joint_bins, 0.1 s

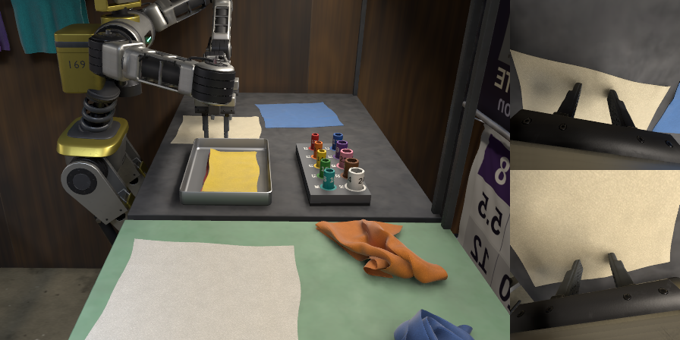R joints 84 36 -95 130 81 -87 9, 298 -95 16, 0 0 -100, 100 -8 0, 45. L joints 117 23 -127 126 -83 56 -2, 312 86 16, 0 0 -100, 100 -8 0, 45. Torso joints 368. Base. Camera 322 -1394 507, 6 91 -42, 100 -6 1

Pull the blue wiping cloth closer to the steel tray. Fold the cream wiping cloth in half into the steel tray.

127 128 128 128 127 128 128 104 128 128 128 128 127 128 128 104 128 128 128 128
